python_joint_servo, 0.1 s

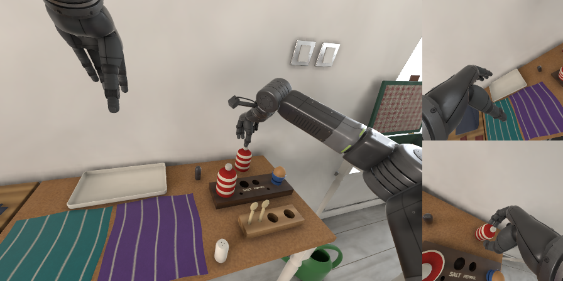R joints 112 51 -84 80 71 -76 39, 655 -342 173, 0 1 -100, 98 -17 0, 42, tips 15 18 125, 24 75 126, 6 76 126, -10 40 66, -22 40 59. L joints 137 15 -78 75 -95 101 -120, 535 24 384, 0 0 -100, -100 0 0, 96, tips 15 12 123, 21 -106 124, 4 -106 125, -13 -107 122, -28 -104 102. Torso joints 158. Base. Head -19 19. Camera 188 -32 480, 80 -31 -51, -32 -94 7
right.servo_j([1.956, 0.889, -1.461, 1.392, 1.239, -1.334, 0.688])
right.gripper.move(0.042)
right.move_thumb(0.015, 0.018, 0.125)
right.move_index(0.024, 0.075, 0.126)
right.move_middle(0.006, 0.076, 0.126)
right.move_ring(-0.010, 0.040, 0.066)
right.move_little(-0.022, 0.040, 0.059)
left.servo_j([2.392, 0.259, -1.365, 1.314, -1.652, 1.755, -2.098])
left.gripper.move(0.096)
left.move_thumb(0.015, 0.012, 0.123)
left.move_index(0.021, -0.106, 0.124)
left.move_middle(0.004, -0.106, 0.125)
left.move_ring(-0.013, -0.107, 0.122)
left.move_little(-0.028, -0.104, 0.102)
torso.move(0.158)
base.move(0.000, 0.000, 0.000)
head.move(-0.336, 0.340)

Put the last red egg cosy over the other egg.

right.servo_j([1.933, 0.848, -1.461, 1.246, 1.211, -1.296, 0.655])
right.gripper.move(0.043)
right.move_thumb(0.015, 0.017, 0.125)
